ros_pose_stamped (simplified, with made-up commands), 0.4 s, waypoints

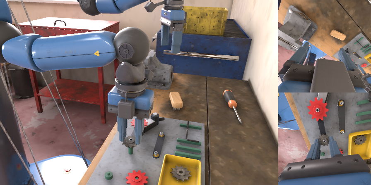R 460 -299 863, -1 0 -100, 98 -22 0, 30. L 575 47 1002, 0 0 -100, 29 -96 0, 94. Base. Camera 491 -740 1202, -3 89 -45, 100 4 2
right_pose: {position: {x: 0.4601, y: -0.2992, z: 0.8629}, orientation: {x: -0.781, y: -0.625, z: 0.003, w: 0.000}}
right_gripper: {position: 0.0296}
left_pose: {position: {x: 0.5749, y: 0.0466, z: 1.0022}, orientation: {x: -0.990, y: -0.144, z: 0.000, w: 0.001}}
left_gripper: {position: 0.0940}
base: {forward: 0.0000, left: 0.0000, turn_left: 0.000}

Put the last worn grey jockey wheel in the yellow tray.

right_pose: {position: {x: 0.4597, y: -0.2991, z: 0.8578}, orientation: {x: -0.781, y: -0.625, z: 0.002, w: 0.000}}
left_pose: {position: {x: 0.5749, y: 0.0468, z: 1.0022}, orientation: {x: -0.990, y: -0.144, z: 0.000, w: 0.000}}
